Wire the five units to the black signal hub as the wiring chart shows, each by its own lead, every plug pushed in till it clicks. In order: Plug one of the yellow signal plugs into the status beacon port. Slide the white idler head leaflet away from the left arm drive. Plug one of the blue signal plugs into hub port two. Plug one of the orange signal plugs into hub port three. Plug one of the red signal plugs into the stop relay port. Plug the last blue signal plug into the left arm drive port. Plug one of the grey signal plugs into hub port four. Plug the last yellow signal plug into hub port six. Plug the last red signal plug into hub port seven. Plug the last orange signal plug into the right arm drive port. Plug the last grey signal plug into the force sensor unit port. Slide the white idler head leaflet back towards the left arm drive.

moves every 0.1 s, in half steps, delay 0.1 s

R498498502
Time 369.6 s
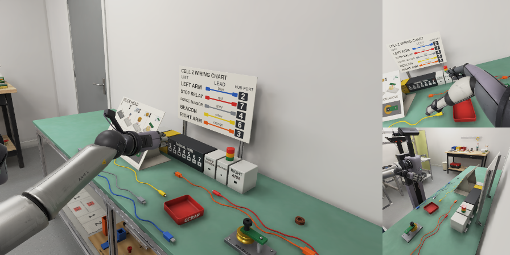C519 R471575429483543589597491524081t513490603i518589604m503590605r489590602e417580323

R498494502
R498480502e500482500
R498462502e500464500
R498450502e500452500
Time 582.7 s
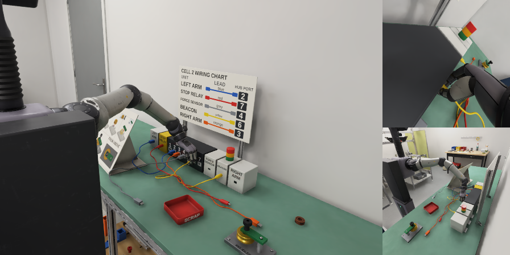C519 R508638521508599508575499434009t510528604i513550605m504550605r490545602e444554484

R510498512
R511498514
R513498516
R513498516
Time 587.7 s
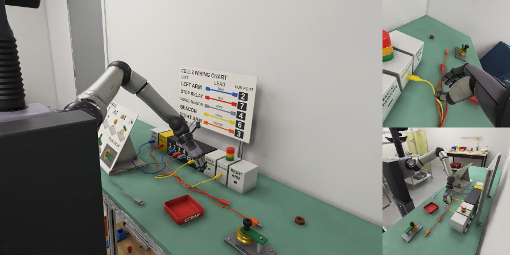C519 R518622478534591522538508408026t512520604i518559606m504559605r489559602e437532480

R504498477504506497500
hold
hold
hold
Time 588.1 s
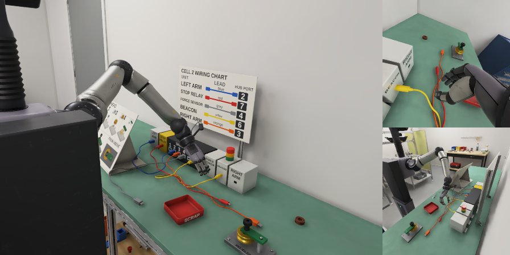C519 R519622474537590523534510406026t512520604i518559606m504559605r489559602e438532480

B501499497
B505495485
B510489471
R500500502 B513487465
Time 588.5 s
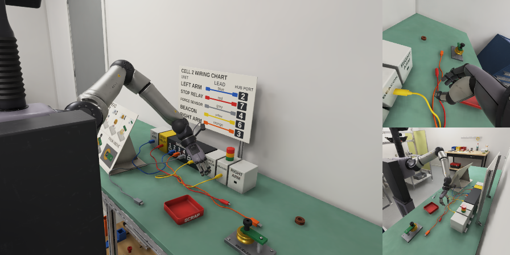C519 R523622471538590521530510405026t512520604i518559606m504559605r489559602e443532481

B510490473
hold
hold
hold
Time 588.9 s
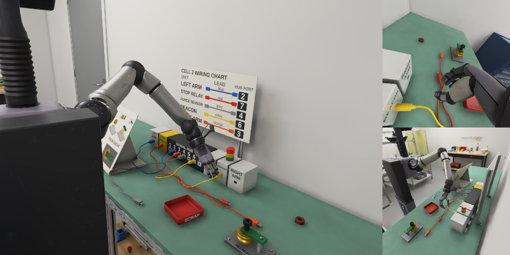C519 R528622470538590519526509404026t512520604i518559606m504559605r489559602e448531483

hold
hold
hold
hold
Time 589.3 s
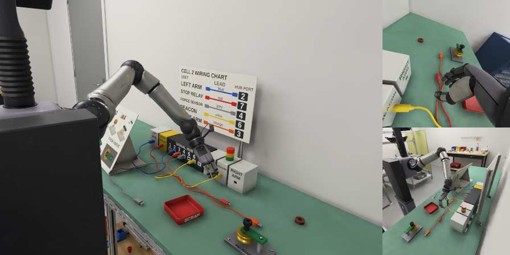C519 R528622470538590519526509404026t512520604i518559606m504559605r489559602e448532483

hold
R499500496502504500500
R503502493502510502500
R506506489507518503500
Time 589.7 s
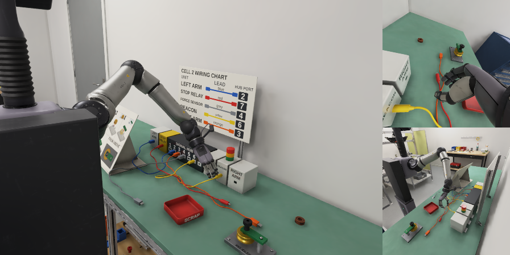C519 R528622470539590519524510404026t512520604i518559606m504559605r489559602e448532483

R509506484509524504500
R510510480511530504500
R514510475511534504500
R514510475511536506500
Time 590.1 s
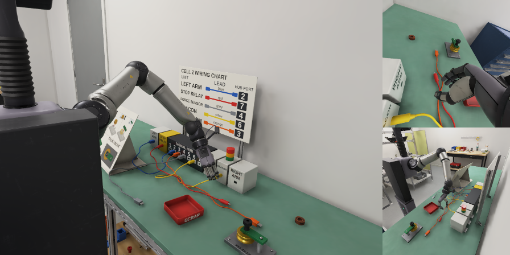C519 R530624466540590517506516402026t512520604i518559606m504559605r489559602e454532481

R514510477512536508500
R510510480510536510500
R509508482505534513500
R507506484501534518500
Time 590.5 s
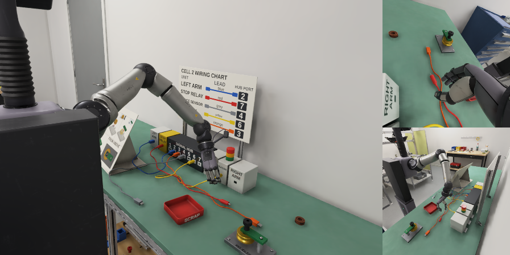C519 R533626462538592514483521404026t512520604i518559606m504559605r489559602e461534479

R506504487498532521500
R504504489494532523500
R502502489492530524500
R502502489492530524500
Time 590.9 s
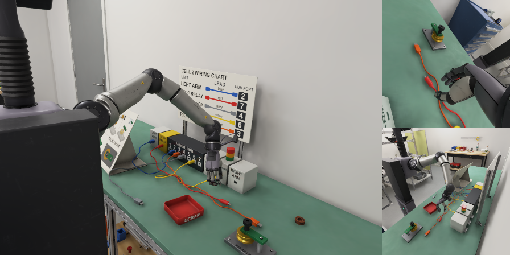C519 R533627460526596505462515409026t512520604i518559606m504559605r489559602e468539476

R502504489492530524500
R502504489492528520500
R502504491491526518500
R501502494492520514500
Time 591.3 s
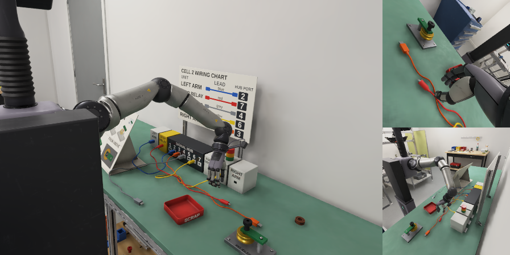C519 R534628458515599497447506415026t512520604i518559606m504559605r489559602e474545473

R499500496496514509500
hold
R498498498
hold
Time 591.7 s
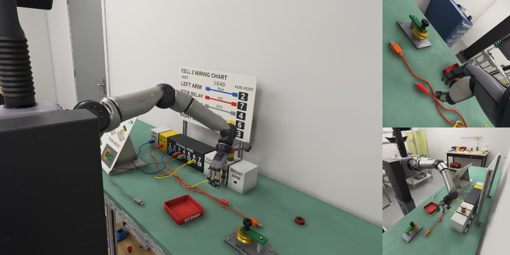C519 R534629458509599494440500420026t512520604i518559606m504559605r489559602e478550471

hold
R504510497
R509524492
R516542487498498500500
R520552486
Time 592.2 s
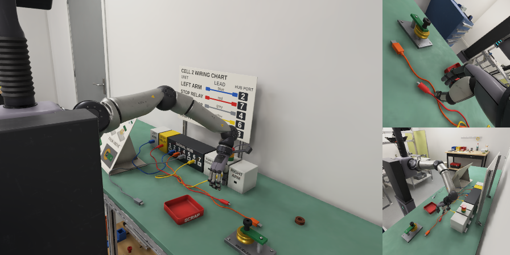C519 R536632457509599493440500420026t512520604i518559606m504559605r489559602e480553469

R518556486
R512550490
R505544495
R500536498
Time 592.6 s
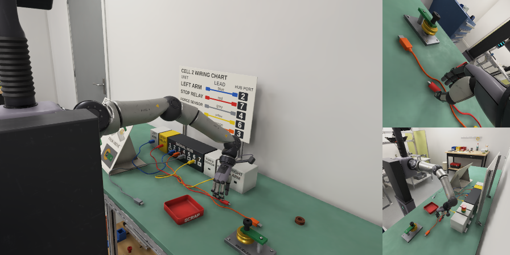C519 R538641455509599493441499420026t512520604i518559606m504559605r489559602e483560466

R498528500
R498518500
R498508500
hold
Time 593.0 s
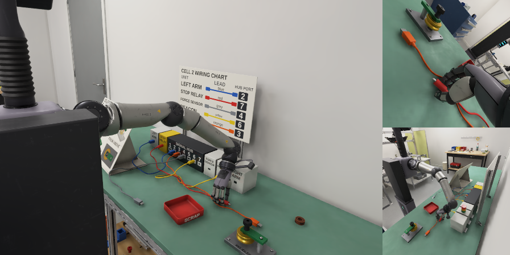C519 R539646455509599493441499419026t512520604i518559606m504559605r489559602e485564463

hold
hold
R498504498r500501500
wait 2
R498502500t500505500i500493499m500496500r500496501
hold
Ri500494500m500496500
